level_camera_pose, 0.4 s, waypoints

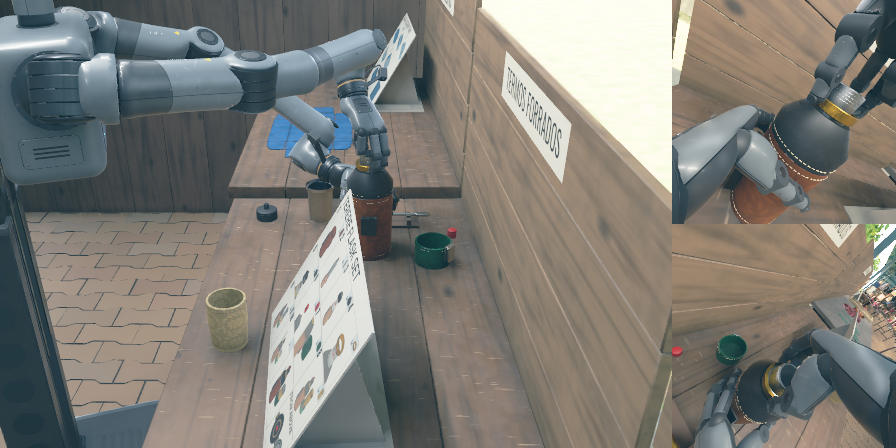R 69 532 1328, -1 100 2, 37 2 -93, 51, tips 17 11 124, 26 79 124, 6 79 124, -14 43 57. L 67 638 1336, 19 36 -91, -98 0 -20, 96, tips 17 11 122, 29 -105 124, 6 -101 124, -17 -98 121. Base. Camera 750, 0 46 89, 100 1 0
R517633582499600502537502407051t500500500i500500500m500500500r500500500 L517659584519536409402500480096t500500500i500500500m500500500r500500500 B500500500

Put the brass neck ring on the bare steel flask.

R517635582498600502536503407058t500496500i500504500m500503500 L517659584518537409402500480082t503467504i500517504m500514500r500505501
